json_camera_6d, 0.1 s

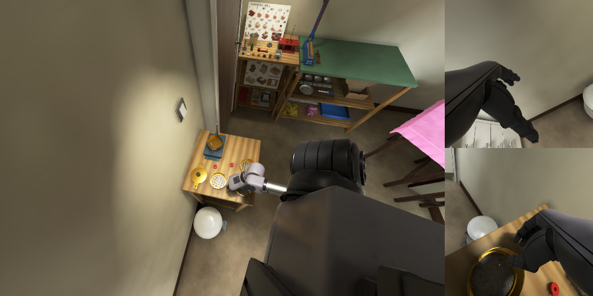R 82 235 865, 12 42 90, -97 25 1, 26, tips 15 26 125, 22 67 126, 5 67 125, -11 40 66, -27 38 59. L -124 644 548, 0 45 89, 99 14 -7, 96, tips 15 12 123, 26 -105 124, 5 -106 125, -16 -106 122, -40 -102 103. Base. Head -67 63. Camera 944, 0 -45 -89
{"right": {"position": [0.082, 0.235, 0.865], "rotation": [0.218, 0.872, -0.438, -0.969, 0.248, 0.011], "gripper": 0.026, "thumb": [0.015, 0.026, 0.125], "index": [0.022, 0.067, 0.126], "middle": [0.005, 0.067, 0.125], "ring": [-0.011, 0.040, 0.066], "little": [-0.027, 0.038, 0.059]}, "left": {"position": [-0.124, 0.644, 0.548], "rotation": [0.151, -0.883, 0.445, 0.988, 0.136, -0.066], "gripper": 0.096, "thumb": [0.015, 0.012, 0.123], "index": [0.026, -0.105, 0.124], "middle": [0.005, -0.106, 0.125], "ring": [-0.016, -0.106, 0.122], "little": [-0.040, -0.102, 0.103]}, "base": [0.000, 0.000, 0.000], "head": [-1.171, 1.106]}

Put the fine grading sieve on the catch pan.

{"right": {"position": [0.082, 0.235, 0.866], "rotation": [0.219, 0.871, -0.440, -0.969, 0.248, 0.010], "gripper": 0.026, "thumb": [0.015, 0.026, 0.125], "index": [0.022, 0.067, 0.126], "middle": [0.005, 0.067, 0.125], "ring": [-0.011, 0.040, 0.066], "little": [-0.027, 0.038, 0.059]}, "left": {"position": [-0.124, 0.644, 0.548], "rotation": [0.152, -0.883, 0.444, 0.988, 0.136, -0.067], "gripper": 0.096, "thumb": [0.015, 0.012, 0.123], "index": [0.026, -0.105, 0.124], "middle": [0.005, -0.106, 0.125], "ring": [-0.016, -0.106, 0.122], "little": [-0.040, -0.102, 0.103]}, "base": [0.000, 0.000, 0.000], "head": [-1.170, 1.106]}
